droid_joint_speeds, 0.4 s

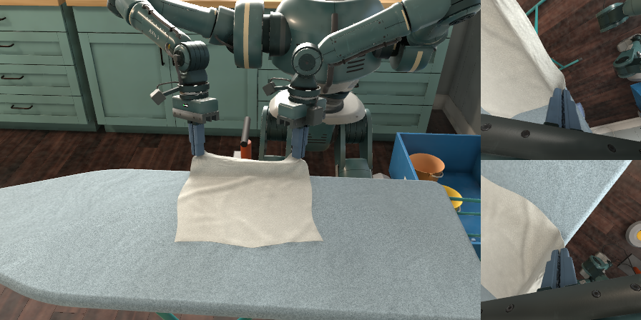R joints -21 112 22 130 95 -64 92, 385 -308 932, 27 5 -96, -64 -73 -22, 2. L joints 123 -2 -112 100 -70 63 -39, 379 -80 931, 18 -3 -98, -72 67 -16, 2. Torso joints 316. Camera 1232 -136 1484, -82 -7 -56, -8 100 -1

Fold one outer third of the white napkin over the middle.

[-0.02, -0.31, 0.07, -0.53, 0.82, 0.15, 0.35, 0.95, -0.21, 0.63, 0.05, 0.09, 0.22, -0.56, 0.62, 1.00, 0.000]
